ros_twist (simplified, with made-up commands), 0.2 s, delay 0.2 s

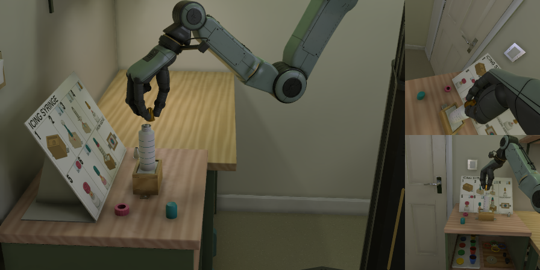R 545 344 222, 0 0 -100, 72 70 0, 10, tips 20 40 148, 31 69 150, 8 69 150, -14 51 68. Camera 100 1519 703, 23 -89 -40, -97 -26 1

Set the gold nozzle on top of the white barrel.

twist: {linear: {x: 0.004, y: -0.003, z: -0.003}, angular: {x: 0.00, y: -0.02, z: 0.01}}
gripper: {position: 0.000}
thumb: {thumb_x: 0.000, thumb_y: 0.000, thumb_z: 0.000}
index: {index_x: 0.000, index_y: 0.000, index_z: 0.000}
middle: {middle_x: 0.000, middle_y: 0.000, middle_z: 0.000}
ring: {ring_x: 0.000, ring_y: 0.000, ring_z: 0.000}
